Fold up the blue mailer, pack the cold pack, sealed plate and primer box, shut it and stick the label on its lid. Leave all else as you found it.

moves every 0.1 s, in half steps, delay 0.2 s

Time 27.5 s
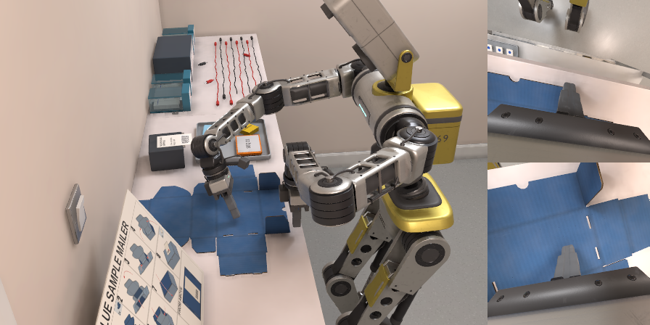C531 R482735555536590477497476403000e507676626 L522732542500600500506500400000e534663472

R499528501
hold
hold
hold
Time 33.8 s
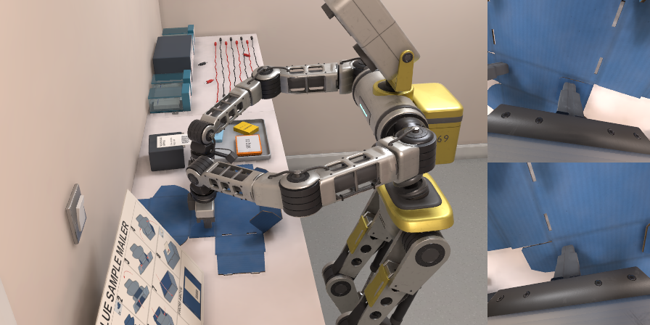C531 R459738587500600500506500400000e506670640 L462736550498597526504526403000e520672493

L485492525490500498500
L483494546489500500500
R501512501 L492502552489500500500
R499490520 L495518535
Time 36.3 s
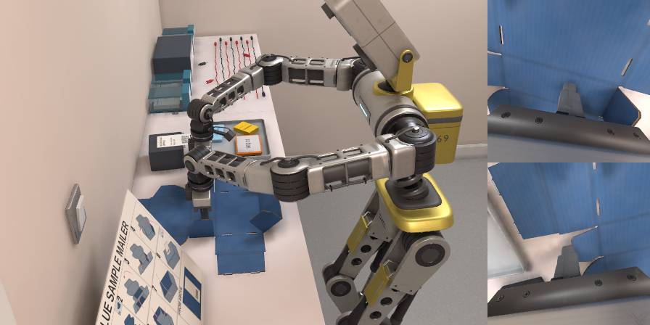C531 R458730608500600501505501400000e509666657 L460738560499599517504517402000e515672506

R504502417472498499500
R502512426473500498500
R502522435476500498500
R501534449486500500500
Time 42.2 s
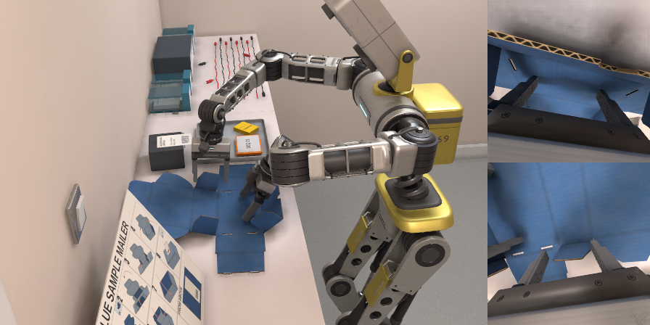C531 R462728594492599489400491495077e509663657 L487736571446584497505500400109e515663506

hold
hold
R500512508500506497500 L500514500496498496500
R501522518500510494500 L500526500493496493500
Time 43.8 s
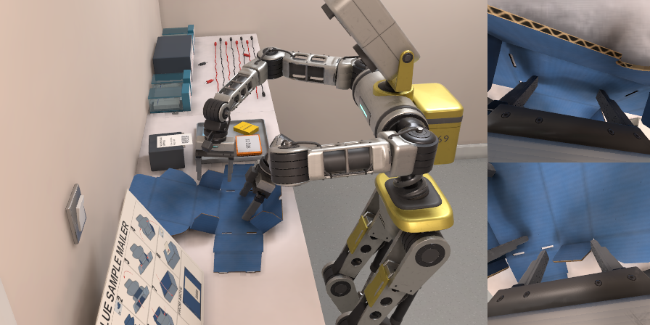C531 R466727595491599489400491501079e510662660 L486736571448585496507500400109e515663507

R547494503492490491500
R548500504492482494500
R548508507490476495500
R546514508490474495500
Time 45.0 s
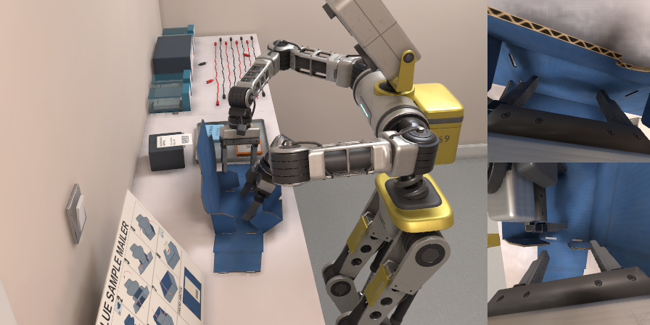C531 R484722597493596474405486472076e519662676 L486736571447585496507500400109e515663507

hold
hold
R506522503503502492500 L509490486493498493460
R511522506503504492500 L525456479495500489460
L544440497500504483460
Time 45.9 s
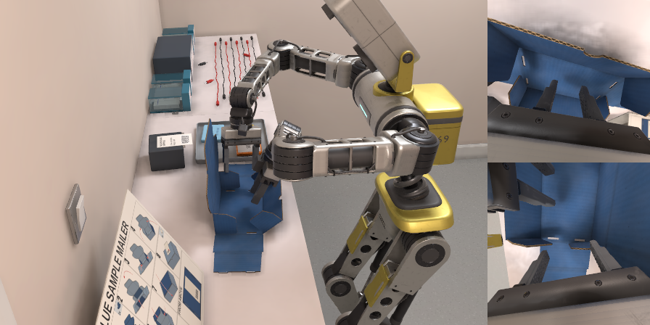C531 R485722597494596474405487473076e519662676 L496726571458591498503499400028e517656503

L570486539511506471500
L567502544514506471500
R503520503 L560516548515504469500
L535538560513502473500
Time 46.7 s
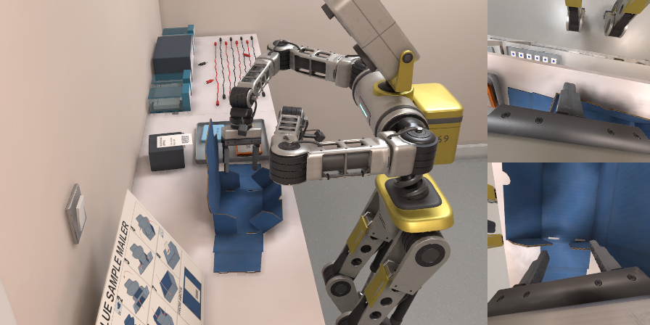C531 R485722597494596474405487473076e519662676 L520727591499599516497516401000e514664510

hold
hold
hold
L497502500
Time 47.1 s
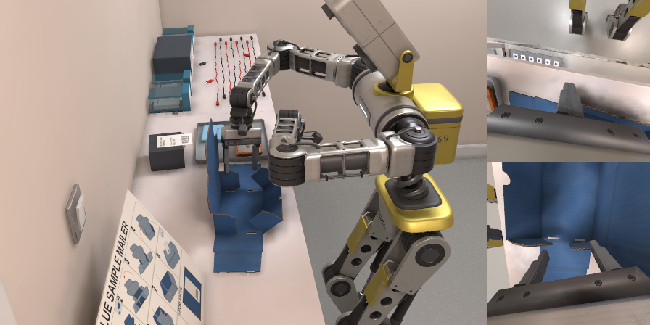C531 R485722597494596474405487473076e519662676 L520729592500598517497517402000e514666512

L494502500
hold
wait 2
L479494501500500506500
L458486502500500511500
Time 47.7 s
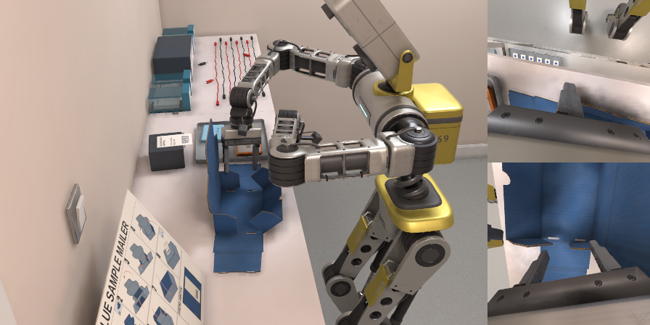C531 R485722597494596474405487473076e519662676 L519729592500599517498517402000e514666512

L450484503501500521500
L452486502502500528500
L459492500501500533500
R503516503 L462496500501500533500
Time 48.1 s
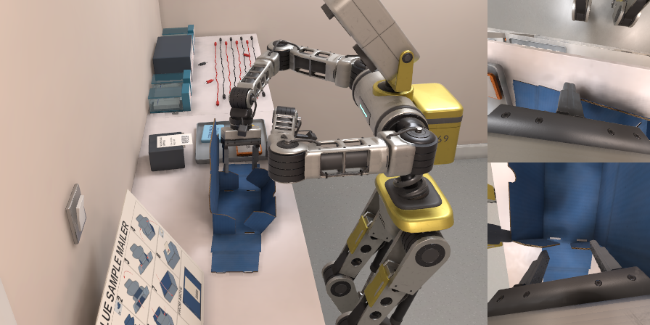C531 R485722598494597474405487473076e519662676 L512726593489598518495517402000e514663512

R503514503505502485500 L467500501501500533500
R501510501508504476500 L473502501501498530500
R500510500508508473500 L482502501501500518500
R501510499508514476500 L492502500501500507500
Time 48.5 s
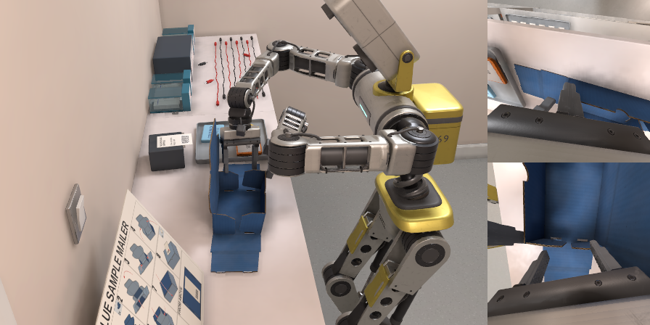C531 R485722597498597475404492474076e518662676 L505725593466592518491516402000e514660513

R504514496505522482500e492494486
R504518493503530489500e496498493
R504520493503532494500e499502499
R504522493503528497500
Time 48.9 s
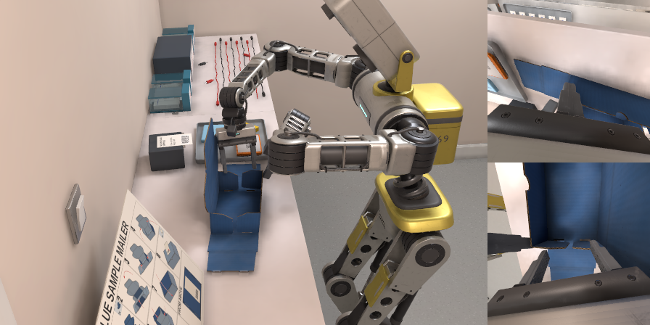C531 R484721596506597477401502486076e516661672 L503725593461590519491516402000e514659513

R504524499501518499500
R506526503503506500500 L502498496499500499500
R506526503 L519480471497500497500
L536466442497500494500
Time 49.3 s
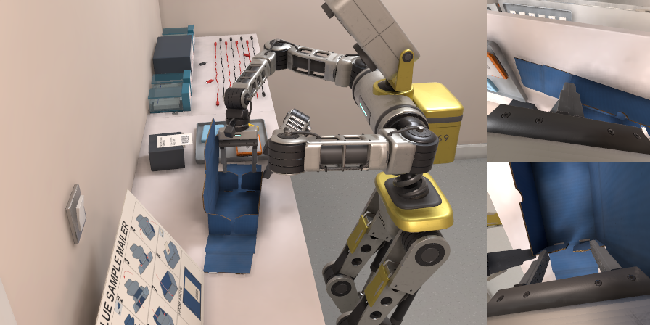C531 R484721594499597476400500502076e516660672 L503725593461590519491516402000e514659513

L526472412496500487500
L508486396495498483500
L502492388495498480500
R506526503 L500494387494498479500
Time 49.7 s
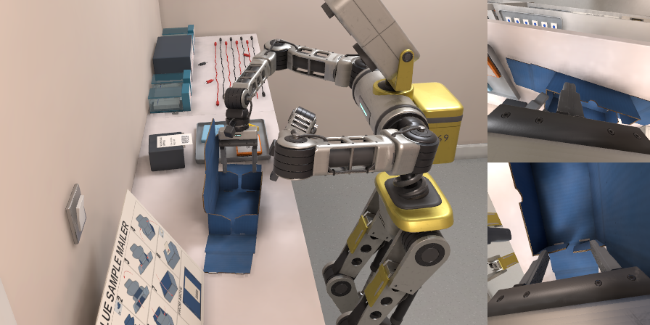C531 R484721594500597476400500502076e516660672 L508719578466593516492514401000e517655502

L497496387492498480500e562494405
L493498388493498481500e567496414
L485502391492500483500
L473508393493500484500
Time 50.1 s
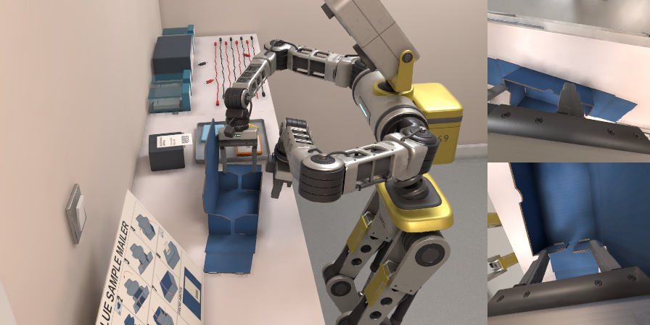C531 R484721594500597476400500502076e516660672 L508718554479597512495511401000e529654479

L462516399493498487500
L453524401492498488500
L447528407492500488500
L443528408493500490500
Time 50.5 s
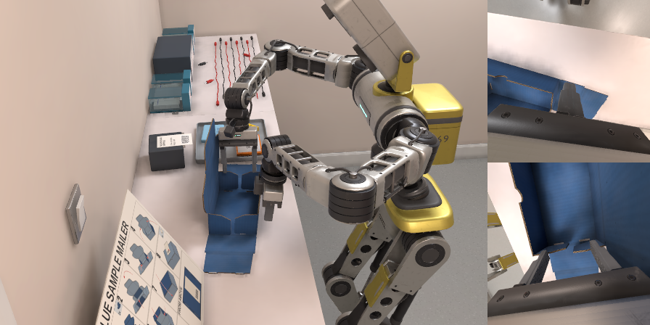C531 R484721594500597476400500502076e516660672 L502720531490599507497507400000e542656465

L442528409495500491500e503508497
L443532414493500493500e494508503
L452550429494500494500e491512505
L465566448496500496500e484524509
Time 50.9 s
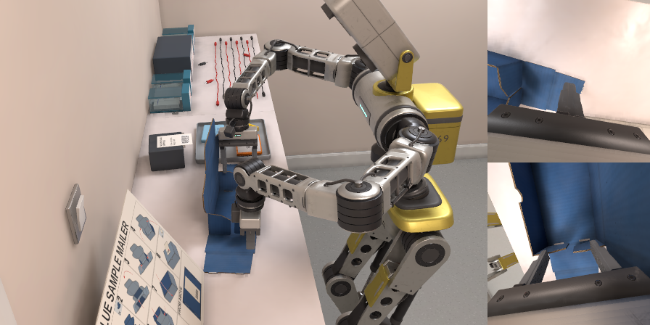C531 R484721594500597476400500502076e516660672 L490726511498600503497503400000e545659462

L481558471
L493540493
L499522501
hold
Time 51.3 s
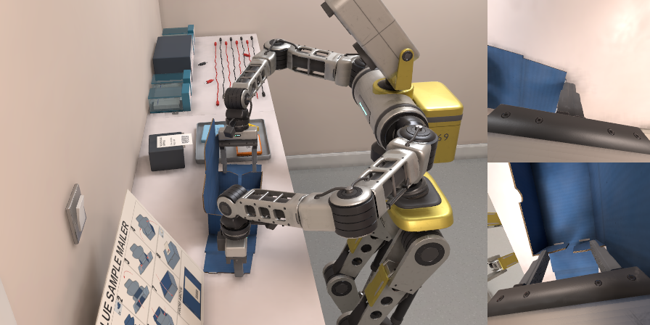C531 R484721594500597476400500502076e516660672 L484738501501600501498501400000e543663464

L499512501499500499500
hold
hold
R503526503504500499490 L499502499
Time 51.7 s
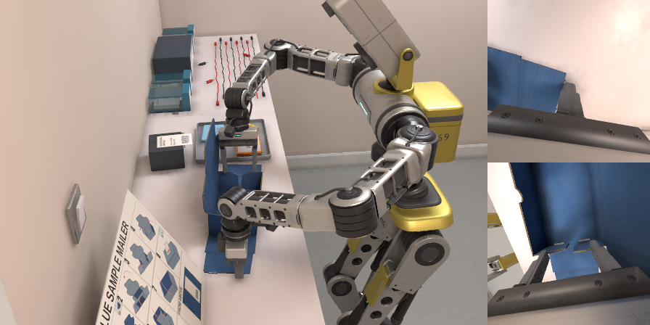C531 R484721594500597476400500502076e516660672 L484738501500600500498500400000e542664464

L494496497
R503526503 L472498496500506500500
R501526504 L453502500500510500500
R501526504502500496500 L465510503500508500500
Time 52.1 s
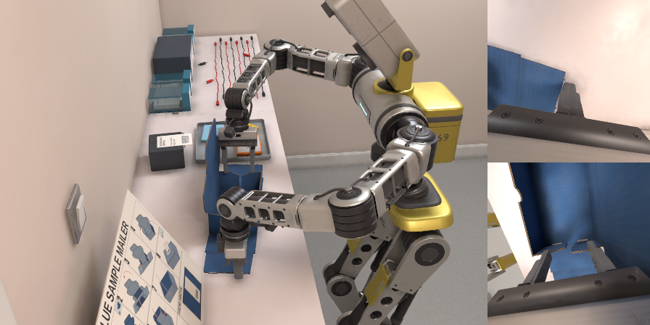C531 R484721594498597477400499502067e516660672 L483737500501600500497500400000e542664464

L487512504
L497508508
L498506516
L499504520
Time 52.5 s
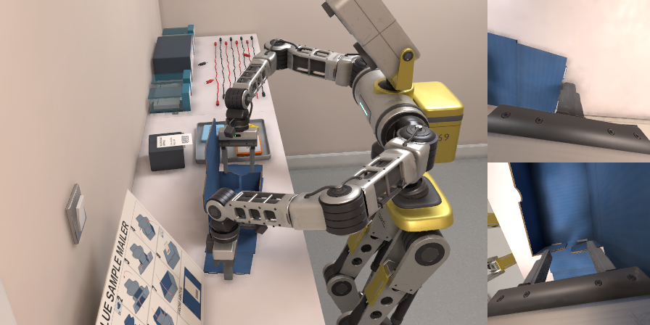C531 R484721594498597476400499502066e516660672 L478738501500600500492500400000e538665467

L500502514
L500490511510500499500
L500474514518500499500
L499458523528500498500
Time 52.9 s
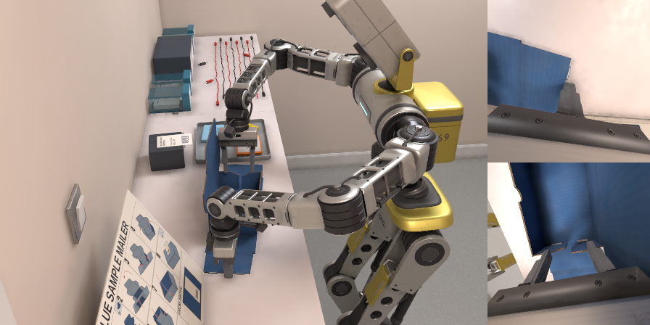C531 R484721594498597476400499502066e516660672 L478738502500600501493501400000e538665468

L500452535535502497500
L501460551538502497500
L501478559541502497500
R503526500 L501512557541500497500
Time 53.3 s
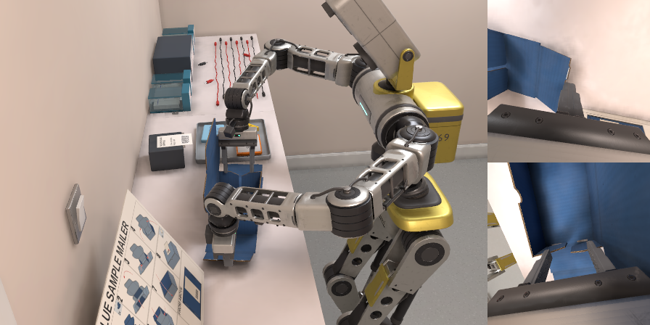C531 R484721595498597477400499503066e516660672 L478728507502597523493523403000e541664465

L500540541538500497500
L501546527531500498500
L502540523523500498500
L502532523511500497500
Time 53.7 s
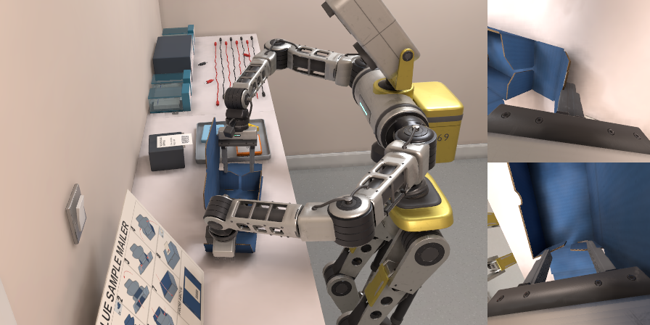C531 R484721595498597477400499503066e516660672 L478732515504589546493546412000e542669465

L498512516
L498482507490500501500
L498466510480500502500e491466503
L498454521474500502500e481454509
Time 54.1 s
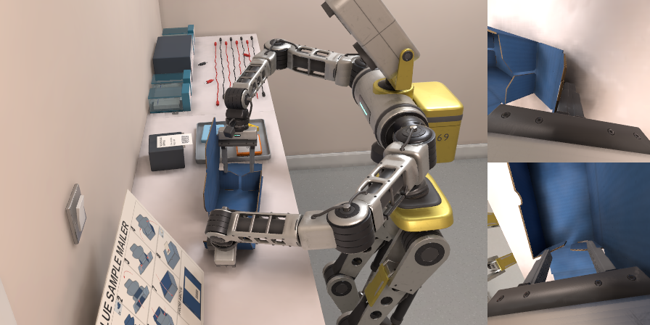C531 R484721595498597477400499503066e516660672 L479735518504585552493552415000e542674465

L499448531473500501500
L500450541470500501500
L502454548469500502500
L503466558469500502500
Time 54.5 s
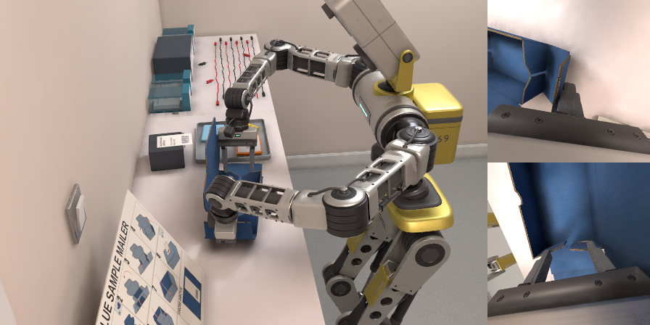C531 R484721595498597477400499503066e516660672 L479725523503594535493535407000e539665467

L503476564469500502500
L504490568470500501500
L502502567476500501500
L502508542
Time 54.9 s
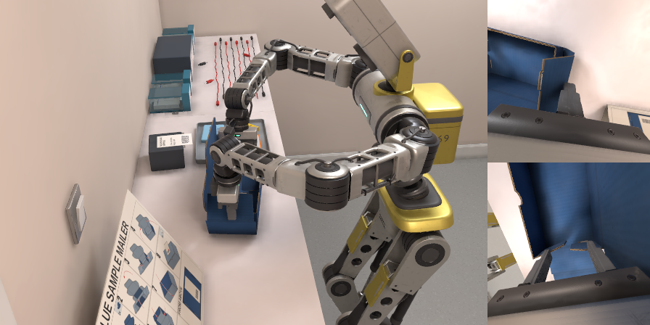C531 R484721595498597477400499503066e516660672 L480717535501599512492512401000e531657476

L500510514496500498500
hold
hold
L497510500501500499540
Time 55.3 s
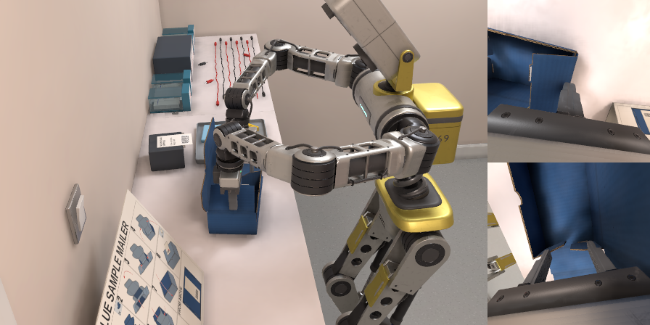C531 R483721595498597477400498503066e516660672 L481716543500600503493503400000e525654485

L497510500501500499540
L499508501501500499540
L500506506501502499512
L497508506501502501500
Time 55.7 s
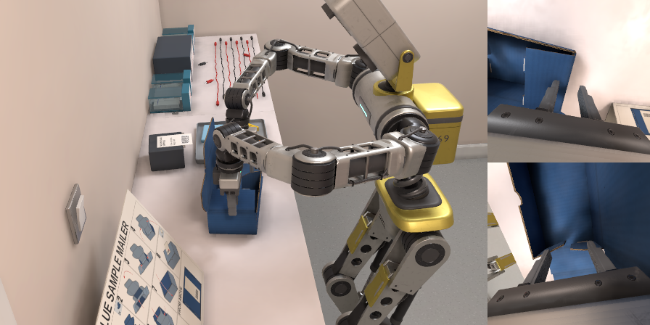C531 R483721595498597477400498503066e516660672 L481717542500600503493503400044e525654485

L486522508504502513500
L474538513508502526500
L470550512502500534500
L471554508493498537500
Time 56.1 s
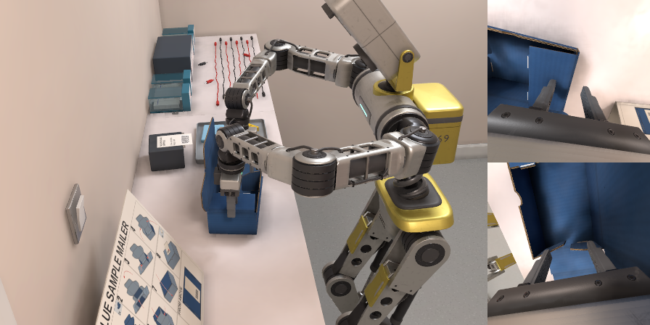C531 R483721595498597477400498503066e516660672 L479720544490599505491505401047e525655484

L470554503495498535500
L470550498500498535500
L471546492502500537500
L475540491503500535500
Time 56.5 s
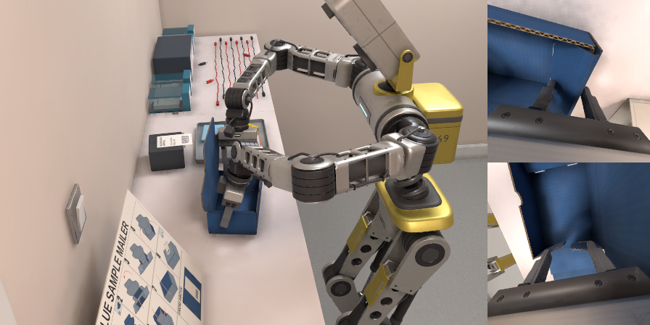C531 R483721595498597476400498503066e516660672 L474729546467594503491500400048e525658484

L483524494502500523500
hold
hold
hold
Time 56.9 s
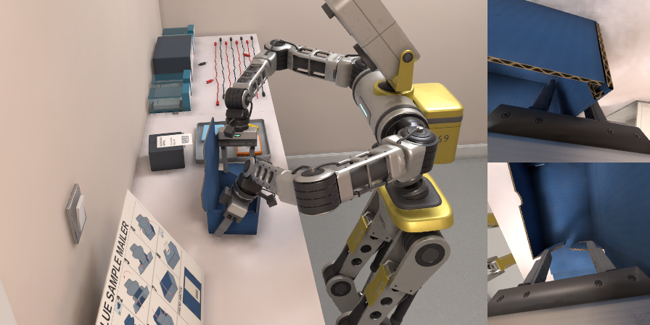C531 R483721595498597477400498503066e516660672 L470734545449586505491500400048e526663481

L496510496499500499461
hold
hold
hold
L494512497
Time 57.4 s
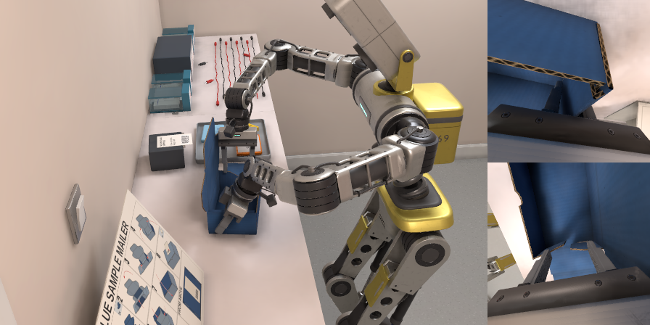C531 R483721595498597476400498503066e516660672 L470735545449586504492500400011e526663481

L496520496
L496530496e497510503
L496540496e494512506
L496546496
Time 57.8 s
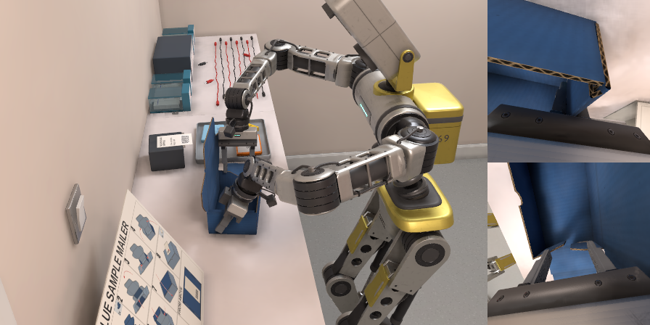C531 R483721595497597476400498503066e516660672 L470735545449586504492500400009e526663481

L496550496
L496552496
hold
hold
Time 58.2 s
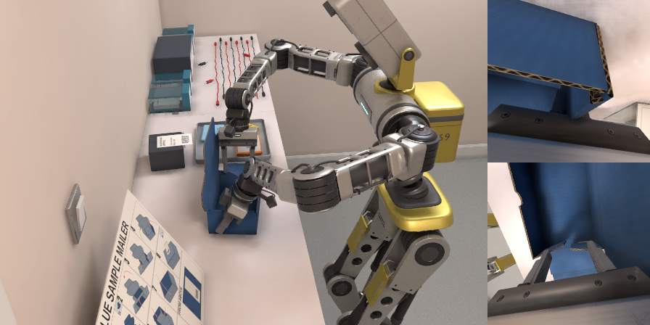C531 R483721595497597476400498503067e516660672 L470736544449586504492500400010e526663482

hold
hold
R503520497 L494534497
R503512494 L494520497
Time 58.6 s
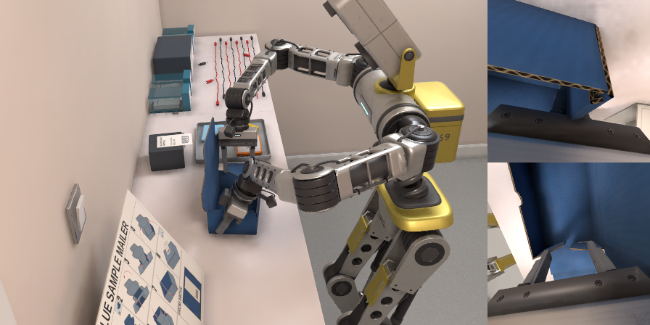C531 R483721595497597476400498503067e516660672 L470736544450587504492500400009e526663482

R503490494 L494518497
R504472496 L493516498
R500474497
R497488500
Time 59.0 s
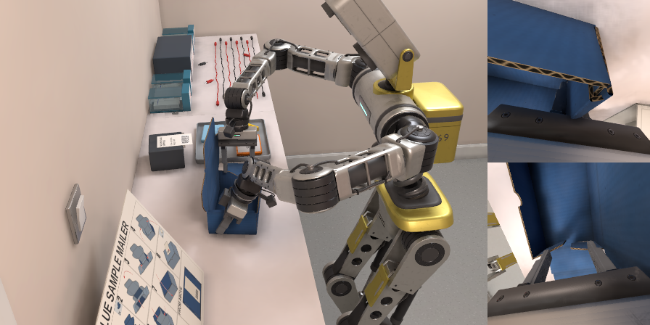C531 R484720594499597477400500503066e516659671 L470736544451587504492500400009e526662482

hold
L494518497
hold
hold
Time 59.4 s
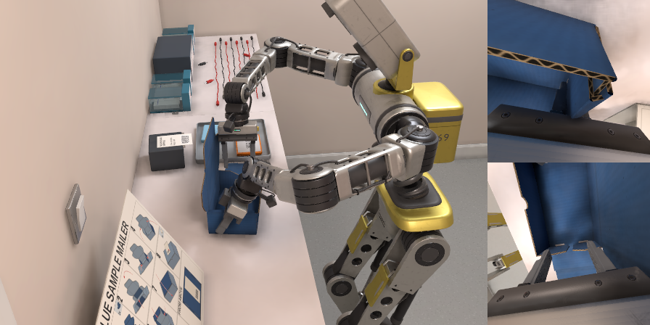C531 R484716594500597477400500502066e516658671 L470736544451587504492500400009e526662482

R495500524504472504460 L494512497
R493496548507444507460 L496506496
R491494558508434509460 L499506490500498506500
R491494558510434510469 L506506483500492506500
